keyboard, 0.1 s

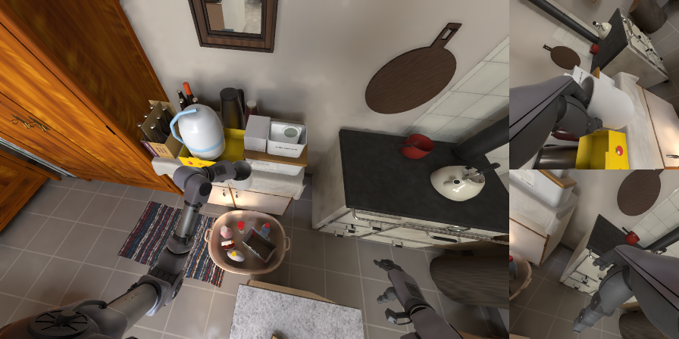R 442 715 -40, 0 100 0, 32 0 95, 96, tips 15 -12 123, 26 105 124, 5 106 125, -16 106 122, -40 102 103. L -104 658 349, 5 91 42, -95 17 -27, 1, tips 15 -36 124, 21 -50 126, 5 -53 125, -12 -43 55, -28 -40 51. Base. Head 19 60. Camera 908, 0 87 50, 100 0 0

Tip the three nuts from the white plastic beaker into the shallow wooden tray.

L> x1 B -19 -6 -2.9
